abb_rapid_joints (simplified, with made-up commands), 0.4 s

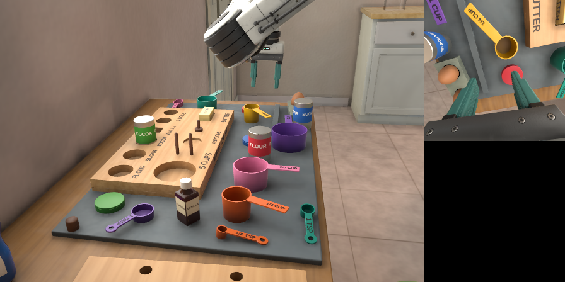R joints -11 53 90 108 -52 -101 -3, 583 -304 120, 4 0 -100, 100 0 4, 58. Torso joints 527. Base. Camera 502 810 436, 20 -89 -41, -98 -20 -4
MoveAbsJ [-11.1,53.1,89.8,108.3,-52.2,-101.2,-3.3], v10, fine, tool0;
g_MoveTo 58.2;
Set_torso [527.4];
Set_base [0.0,0.0,0.0];

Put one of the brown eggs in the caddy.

MoveAbsJ [2.9,52.8,91.0,107.8,-50.7,-100.8,-17.3], v300, fine, tool0;
Set_base [-0.1,0.0,0.0];
